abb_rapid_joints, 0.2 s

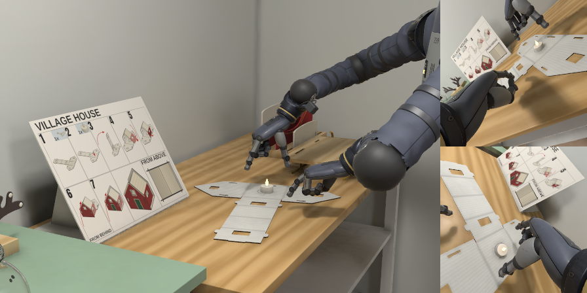R joints 50 57 -73 117 37 -56 46, 494 -186 81, 0 0 -100, 93 36 0, 71, tips 15 -12 123, 15 105 124, 6 43 74, -10 40 66, -21 39 59. L joints 47 27 -102 122 -11 -84 86, 382 -2 32, 25 -4 -97, -92 31 -25, 0, tips 33 -78 95, 29 -110 122, 5 -40 64, -10 -38 59, -22 -37 55. Torso joints 678. Base. Camera 481 1485 520, 8 -97 -23, -100 -9 0
T_ROB_R: MoveAbsJ [49.8,56.6,-72.9,116.9,37.0,-56.2,46.4], vmax, fine, tool0;
T_ROB_R: g_MoveTo 71.0;
T_ROB_R: Set_thumb [14.6,-11.9,123.0];
T_ROB_R: Set_index [15.0,105.1,123.7];
T_ROB_R: Set_middle [6.0,43.2,74.2];
T_ROB_R: Set_ring [-10.2,40.2,65.9];
T_ROB_R: Set_little [-21.1,39.4,59.2];
T_ROB_L: MoveAbsJ [46.6,27.1,-101.6,122.3,-11.2,-83.7,86.1], vmax, fine, tool0;
T_ROB_L: g_MoveTo 0.0;
T_ROB_L: Set_thumb [32.7,-78.0,94.7];
T_ROB_L: Set_index [29.1,-109.7,121.6];
T_ROB_L: Set_middle [5.1,-39.9,63.8];
T_ROB_L: Set_ring [-9.5,-37.8,58.8];
T_ROB_L: Set_little [-22.2,-37.4,54.8];
Set_torso [678.3];
Set_base [0.0,0.0,0.0];

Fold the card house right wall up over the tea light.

T_ROB_R: MoveAbsJ [52.0,55.4,-75.8,116.8,35.7,-56.9,49.6], vmax, fine, tool0;
T_ROB_R: g_MoveTo 50.8;
T_ROB_R: Set_thumb [15.1,3.4,123.6];
T_ROB_R: Set_index [15.0,88.8,122.8];
T_ROB_R: Set_middle [6.0,43.2,74.1];
T_ROB_R: Set_ring [-10.4,40.2,65.4];
T_ROB_R: Set_little [-20.7,39.3,59.3];
T_ROB_L: MoveAbsJ [46.4,26.0,-101.2,121.5,-11.0,-84.2,85.9], vmax, fine, tool0;
T_ROB_L: Set_thumb [32.6,-77.9,94.7];
T_ROB_L: Set_index [29.3,-109.5,121.7];
T_ROB_L: Set_middle [5.1,-39.9,63.7];
T_ROB_L: Set_ring [-9.8,-37.8,59.5];
T_ROB_L: Set_little [-22.1,-37.4,54.8];
Set_base [0.2,0.0,0.0];
